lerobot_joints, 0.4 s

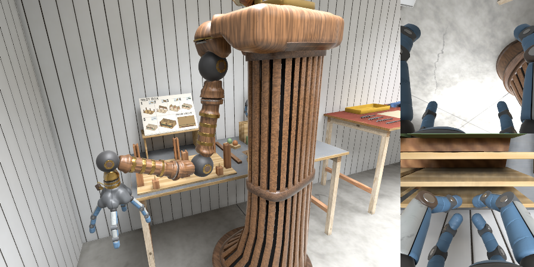R joints 82 58 -79 89 57 -100 -23, 583 -644 202, -1 0 -100, 91 40 0, 33, tips 0 -26 179, 26 0 179, 0 26 179, -26 0 179. L joints 85 6 -4 108 1 -114 73, 160 719 79, 0 0 -100, 89 -45 0, 195, tips 0 110 179, 110 0 179, 0 -110 179, -110 0 179. Torso joints 455. Base. Camera -666 903 683, 76 -58 -30, -62 -78 -7
{"right_j1.pos": 82.4, "right_j2.pos": 57.9, "right_j3.pos": -78.5, "right_j4.pos": 89.3, "right_j5.pos": 57.4, "right_j6.pos": -99.5, "right_j7.pos": -23.0, "right_grip.pos": 17, "right_thumb_x.pos": 0.0, "right_thumb_y.pos": -26.3, "right_thumb_z.pos": 179.0, "right_index_x.pos": 26.0, "right_index_y.pos": 0.0, "right_index_z.pos": 178.8, "right_middle_x.pos": 0.0, "right_middle_y.pos": 26.0, "right_middle_z.pos": 178.8, "right_ring_x.pos": -26.0, "right_ring_y.pos": 0.0, "right_ring_z.pos": 178.8, "left_j1.pos": 84.7, "left_j2.pos": 6.3, "left_j3.pos": -4.3, "left_j4.pos": 107.5, "left_j5.pos": 0.6, "left_j6.pos": -113.7, "left_j7.pos": 72.8, "left_grip.pos": 100, "left_thumb_x.pos": 0.0, "left_thumb_y.pos": 109.7, "left_thumb_z.pos": 178.9, "left_index_x.pos": 109.8, "left_index_y.pos": 0.0, "left_index_z.pos": 178.8, "left_middle_x.pos": 0.0, "left_middle_y.pos": -109.8, "left_middle_z.pos": 178.8, "left_ring_x.pos": -109.8, "left_ring_y.pos": 0.0, "left_ring_z.pos": 178.8, "t1.pos": 455.1, "forward.pos": 0.0, "left.pos": 0.0, "turn_left.pos": 0.0}

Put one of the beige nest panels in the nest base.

{"right_j1.pos": 82.3, "right_j2.pos": 57.2, "right_j3.pos": -78.9, "right_j4.pos": 88.5, "right_j5.pos": 56.7, "right_j6.pos": -98.6, "right_j7.pos": -23.5, "right_grip.pos": 17, "right_thumb_x.pos": 0.0, "right_thumb_y.pos": -26.4, "right_thumb_z.pos": 179.1, "right_index_x.pos": 26.1, "right_index_y.pos": 0.0, "right_index_z.pos": 178.6, "right_middle_x.pos": 0.0, "right_middle_y.pos": 26.1, "right_middle_z.pos": 178.6, "right_ring_x.pos": -26.1, "right_ring_y.pos": 0.0, "right_ring_z.pos": 178.6, "left_j1.pos": 84.7, "left_j2.pos": 6.3, "left_j3.pos": -4.3, "left_j4.pos": 107.5, "left_j5.pos": 0.6, "left_j6.pos": -113.7, "left_j7.pos": 72.8, "left_grip.pos": 100, "left_thumb_x.pos": 0.0, "left_thumb_y.pos": 109.7, "left_thumb_z.pos": 178.9, "left_index_x.pos": 109.8, "left_index_y.pos": 0.0, "left_index_z.pos": 178.8, "left_middle_x.pos": 0.0, "left_middle_y.pos": -109.8, "left_middle_z.pos": 178.8, "left_ring_x.pos": -109.8, "left_ring_y.pos": 0.0, "left_ring_z.pos": 178.8, "t1.pos": 455.1, "forward.pos": 0.0, "left.pos": 0.0, "turn_left.pos": 0.0}
